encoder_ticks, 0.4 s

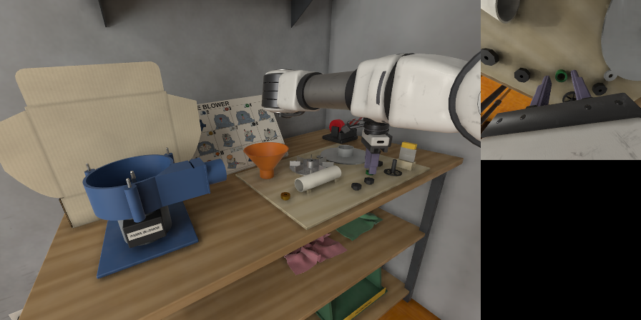R joints -6 89 100 102 -87 -81 -145, 596 -352 32, 0 1 -100, 75 -66 -1, 39. Torso joints 647. Base. Camera 186 326 362, 84 -40 -36, -46 -88 -9
1979,3062,3183,3211,1055,1127,400,39,647,0,0,2048

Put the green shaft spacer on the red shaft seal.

1980,3052,3192,3207,1066,1133,400,35,647,0,0,2048
